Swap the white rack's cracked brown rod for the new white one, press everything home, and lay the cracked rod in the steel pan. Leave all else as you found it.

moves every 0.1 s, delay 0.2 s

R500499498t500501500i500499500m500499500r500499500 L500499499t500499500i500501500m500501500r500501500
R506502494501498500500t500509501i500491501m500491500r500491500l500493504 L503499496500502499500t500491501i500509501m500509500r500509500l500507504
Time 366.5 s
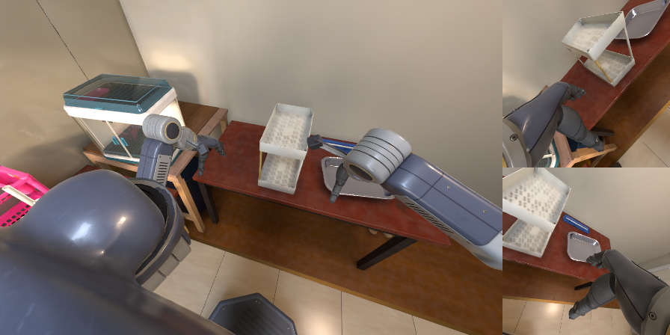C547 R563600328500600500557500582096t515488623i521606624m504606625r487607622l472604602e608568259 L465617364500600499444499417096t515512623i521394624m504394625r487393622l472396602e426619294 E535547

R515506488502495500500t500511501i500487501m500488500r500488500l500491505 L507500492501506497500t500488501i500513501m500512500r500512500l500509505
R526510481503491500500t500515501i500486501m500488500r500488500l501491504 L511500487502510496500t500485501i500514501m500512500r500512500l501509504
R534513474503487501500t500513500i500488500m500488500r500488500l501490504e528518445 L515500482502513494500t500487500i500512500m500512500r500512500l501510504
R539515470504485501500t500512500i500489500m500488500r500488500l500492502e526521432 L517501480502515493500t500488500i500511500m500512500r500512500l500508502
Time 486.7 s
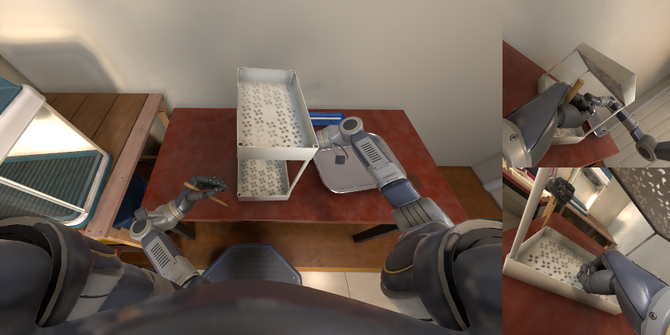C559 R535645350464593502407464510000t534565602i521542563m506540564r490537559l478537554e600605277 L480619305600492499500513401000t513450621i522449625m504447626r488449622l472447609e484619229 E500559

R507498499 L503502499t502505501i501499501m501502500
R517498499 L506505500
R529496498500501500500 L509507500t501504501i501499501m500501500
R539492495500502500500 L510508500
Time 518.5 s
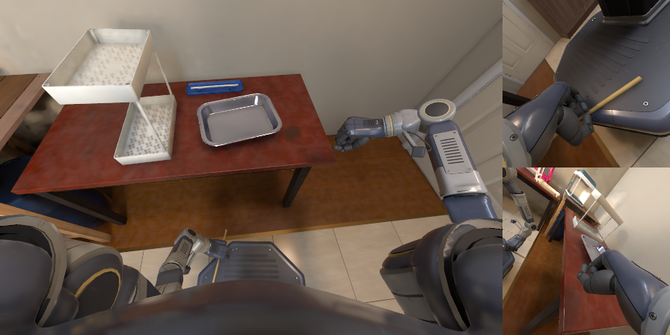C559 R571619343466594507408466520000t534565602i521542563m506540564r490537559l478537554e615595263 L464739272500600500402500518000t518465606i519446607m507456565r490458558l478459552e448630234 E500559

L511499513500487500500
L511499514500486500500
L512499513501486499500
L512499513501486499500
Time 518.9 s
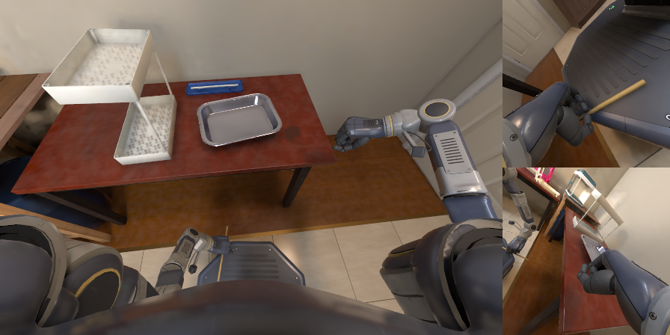C559 R571619343466594507408466520000t534565602i521542563m506540564r490537559l478537554e615595263 L468739277500600499400500500000t517465606i519446608m507456565r490458558l478459552e447630233 E500559

L511500513500485500500
L511501513500486500500
L511501512501487500500
L509500510501489500500
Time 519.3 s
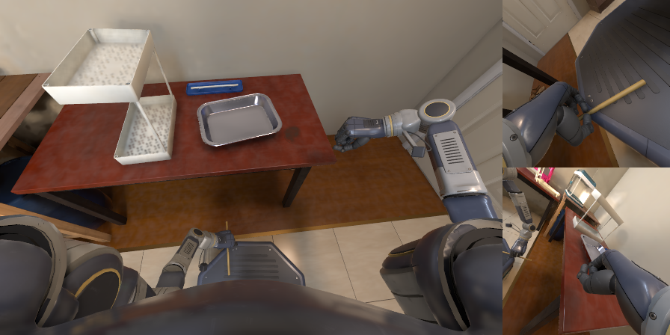C559 R571619343466594507408466520000t534565602i521542563m506540564r490537559l478537554e615595263 L474739283500600499402500479000t517465606i519446608m507456565r490458558l478459552e447630233 E500559

L506500506500493499500
L503500503500496499500
hold
hold
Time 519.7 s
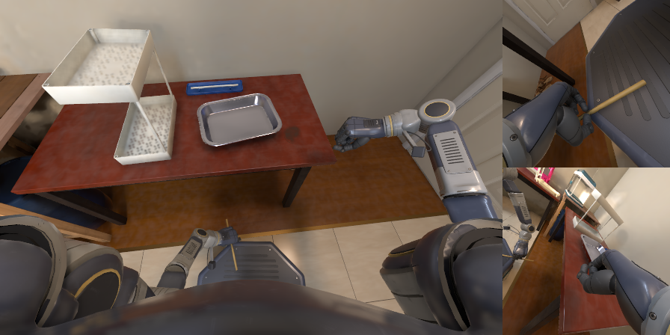C559 R571619343466594507408466520000t534565602i521542563m506540564r490537559l478537554e615595263 L476739286500600499406500467000t517465606i519446608m507456565r490458558l478459552e446630233 E500559

Lt500497499
Lt500499500i500501500
Lt500501500i500499500
Lt500502500i500497500
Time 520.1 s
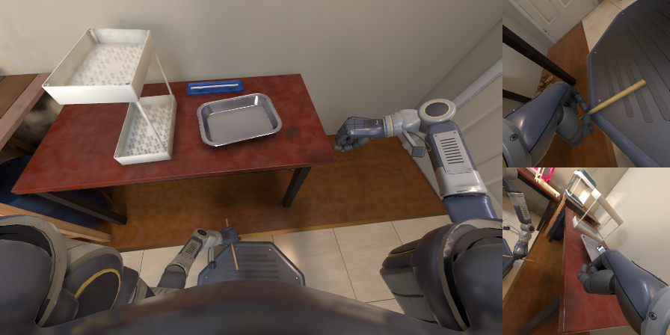C559 R571619343466594507408466520000t534565602i521542563m506540564r490537559l478537554e615595263 L476739286500600500406500467000t517465606i519446608m507456565r490458558l478459552e446629233 E500559

Lt500504500i500496500
Lt500508500i499489500m500501504r500501502l500500502
Lt500505500m500500506r500503503l500501503
Lt500503500i499493500m499500506r500501506
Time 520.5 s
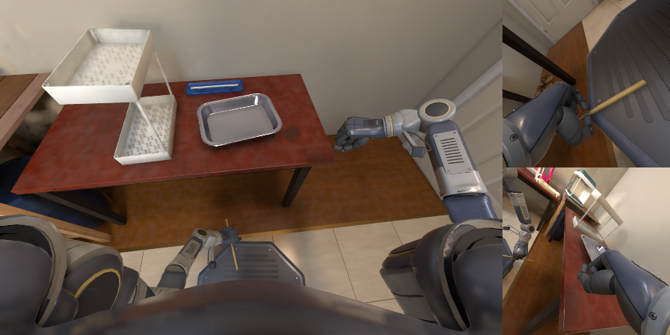C559 R571619343466594507408466520000t534565602i521542563m506540564r490537559l478537554e615595263 L476739286500600500406500467007t517470606i519441608m507456566r490459558l478459553e446629233 E500559

Lm499500505
Li499499500l500500502
L500499500m500500502r500500502
L500496500r500500502
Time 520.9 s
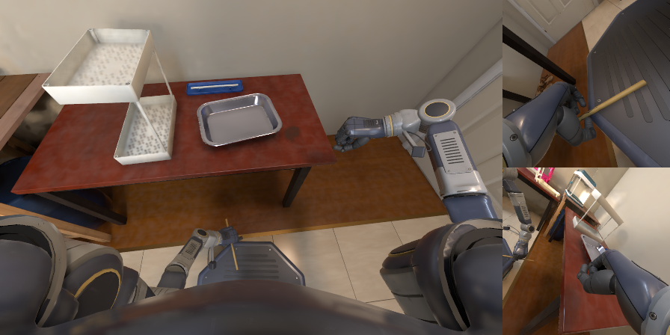C559 R571619343466594507408466520000t534565602i521542563m506540564r490537559l478537554e615595263 L476739286500600500406500467013t517473606i518434608m506456573r490460564l478460556e446630233 E500559

L500492499500501500500m500500501l500500502
L499488500500502500500
L498485502500503499500l501501502
L497488505499507497500
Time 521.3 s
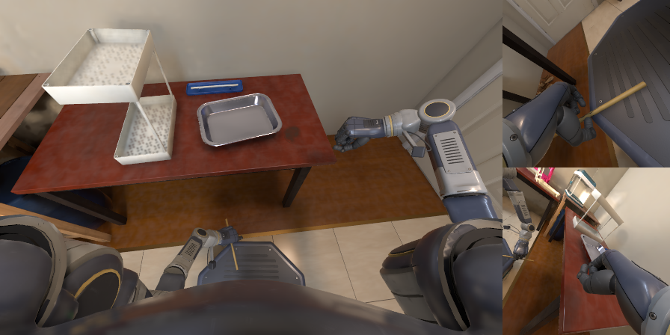C559 R571619343466594507408466520000t534565602i521542563m506540564r490537559l478537554e615595263 L476736286500600500405500468013t517473606i517433608m506456574r490460565l478460558e446629230 E500559

L496492507498510496500
L495494510498512496500
L495494510498513495500
L495495508498510496500
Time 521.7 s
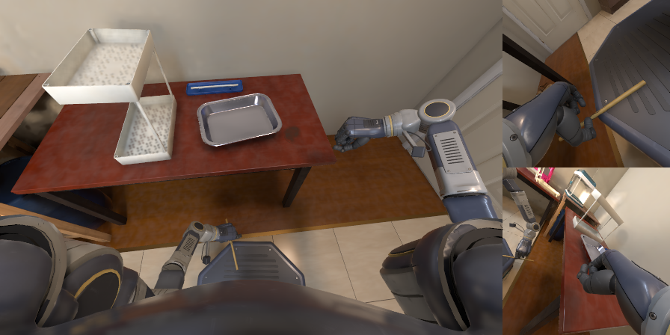C559 R571619343466594507408466520000t534565602i521542563m506540564r490537559l478537554e615595263 L475732289505600497402504482013t517473606i517433608m506456574r490460566l479461559e447630234 E500559

L497497505499507498500
L498498502499504499500
L499499501
hold
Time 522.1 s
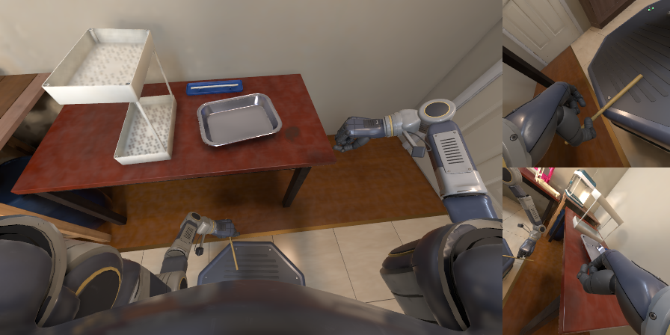C559 R571619342466594507408466520000t534565602i521542563m506540564r490537559l478537554e615595263 L474730291509599494401509493013t517473606i517433608m506456574r490460566l479461559e449631241 E500559

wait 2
Lt500502504i499496506m500500504r500500501
Lt500512514i498485515m499498520r499501514l501502505
Lt500525518i500472517m498478542r498490539l501499526
Lt499533512i502469509m498445545r496456553l497476546
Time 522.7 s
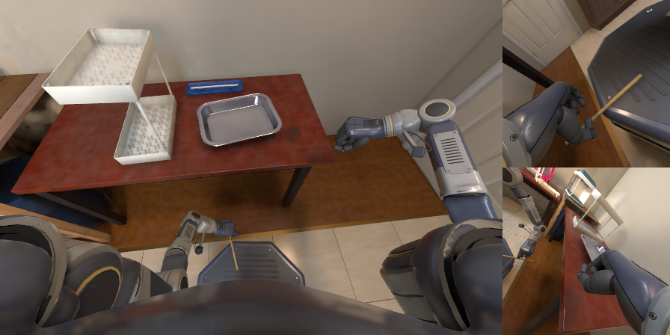C559 R571619342466594507408466520000t534565602i521542563m506540564r490537559l478537554e615595263 L474730291509599494401508493019t518476612i516427616m506457581r490461569l479462560e449631241 E500559

Lt500526503i504482502m499447529r498440540l491443539
Lt498514498i505491498m500464508r499450516l490439516
Lt498506498m500482499r501474501l497463499
Lm500491499r500487498l501486495
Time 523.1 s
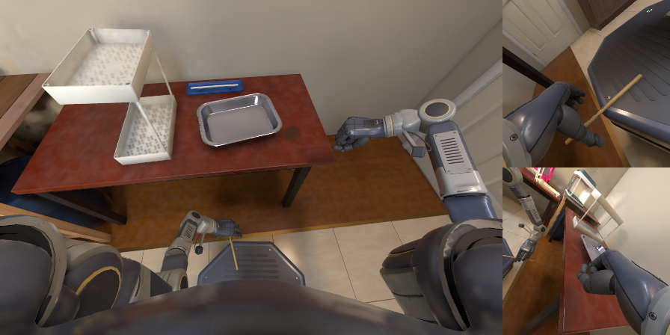C559 R571619342466594507408466520000t534565602i521542563m506540564r490537559l478537554e615595263 L474730291509599494401508493094t517509624i519397625m504403626r487406624l472412609e449631241 E500559

Li500496499l501494496
Lt500501500l500495497
hold
hold
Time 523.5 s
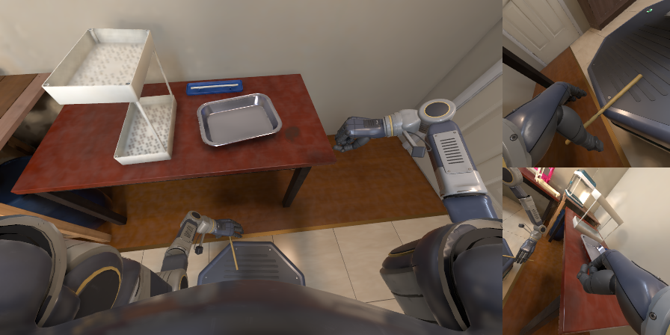C559 R571619342466594507408466520000t534565602i521542563m506540564r490537559l478537554e615595263 L474730291509599494401508493096t515512623i521396625m504394625r487393622l472399604e449631241 E500559

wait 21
Lt500491502i500504501m500504500r500503500l500503502
L499501500t500483502i500512501m500512501r500512500l500510505
Lt500484501m500513500
L499501500t500489500i500508499m500512500r500511500l501510504
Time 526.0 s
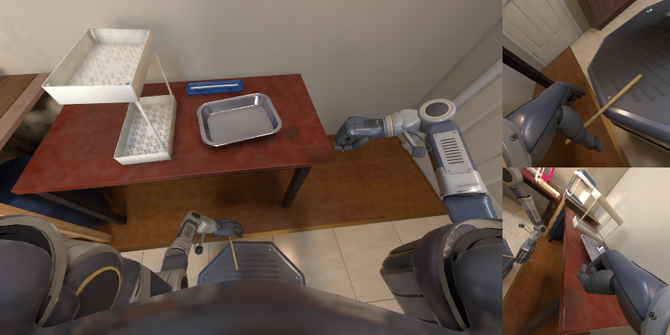C559 R571619342466594507408466520000t534565602i521542563m506540564r490537559l478537554e615595263 L474731291509599494401508493095t515508624i521399626m504396625r487395622l472399604e449631242 E500559

L499501500t500490500i500508499m500512500r500511500l501511502
L499501500t500487500i500510500m500512500r500512500l500511501
L499501500t500487500i500511500m500512500r500512500l500511500
L499502500t500490500i500512500m500512500r500512500l500510500
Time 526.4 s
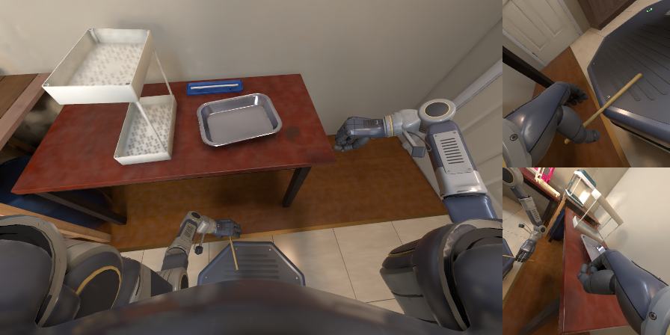C559 R571619342466594507408466520000t534565602i521542563m506540564r490537559l478537554e615595263 L473731291509599494401509493063t515491625i521412625m504413625r487411622l473415610e449631242 E500559

Lt500491500i500511500m500512500r500512500l500511500
L499501500t500491500i500513500m500512500r500512500l500510500
L498501499t500499500i500502500m500501500r500507500l500503500
L498501499t500494498i500504499m500502499r500506500l500503500
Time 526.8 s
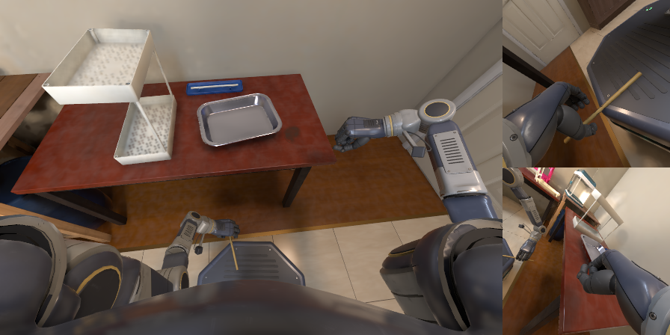C559 R571619342466594507408466520000t534565602i521542563m506540564r490537559l478537554e615595263 L473732292509599494401509493035t515478625i521427626m504429625r487427622l473428610e449631243 E500559

L499501500t500500499i500502500m500501500
L499501500t500495499i500505499m500504499
L499501500t500495499i500505499
L499502500t500500501i500502500m500502500
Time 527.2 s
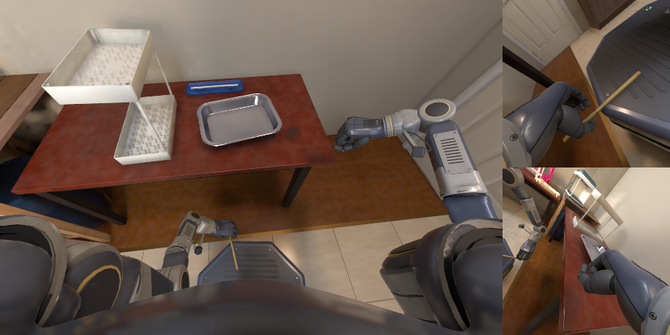C559 R571619342466594507408466520000t534565602i521542563m506540564r490537559l478537554e615595263 L473732292509599494401509493025t515473624i521432625m504432625r487434622l472432610e449631244 E500559

Lt500501500i500499500m500500501
L499501500t500497500i500502500m500501500
L499501500t500499500i501500500m500499500
L499501500t500496500i500502500m500501500
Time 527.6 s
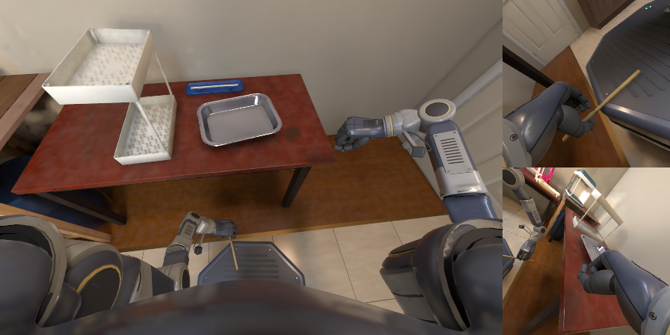C559 R571619342466594507408466520000t534565602i521542563m506540564r490537559l478537554e615595263 L472733292509599494401509493022t515471624i521435625m504434625r487435622l472433610e449631245 E500559

L499501500t500503501i500498501m500499501
L499501500t500498500i500501500m500501500
Lt500502500i500499500
hold
